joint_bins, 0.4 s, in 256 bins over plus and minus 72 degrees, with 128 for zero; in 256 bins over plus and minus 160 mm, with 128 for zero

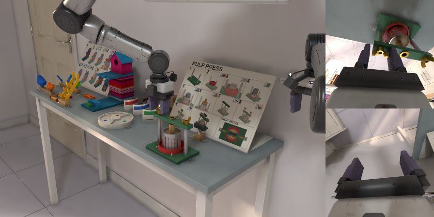R joints -38 2 0 142 0 -105 34, 157 -248 248, -1 -4 -100, 54 84 -4, 94. L joints 36 53 -92 114 38 -65 -130, 285 248 154, 0 0 -100, -40 -92 0, 46. Torso joints 730. Base. Camera -732 -133 549, 88 32 -34, 34 -94 0

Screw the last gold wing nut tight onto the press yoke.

128 128 128 128 128 128 128 255 115 128 144 128 126 123 187 124 128 128 128 128
